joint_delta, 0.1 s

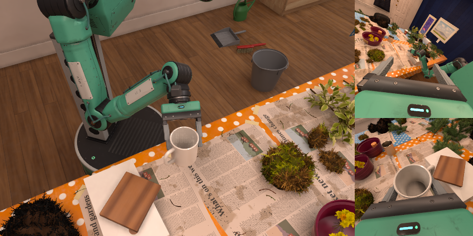R joints 10 12 2 124 -36 -103 -135, 512 -460 217, 34 -74 -58, -91 -42 1, 80. L joints 51 26 -15 101 -72 82 -12, 582 109 500, -2 -98 -21, -93 -6 36, 110. Torso joints 683. Camera 634 -929 888, -19 63 -75, 96 29 0

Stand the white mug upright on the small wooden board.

R474519553512502493509490
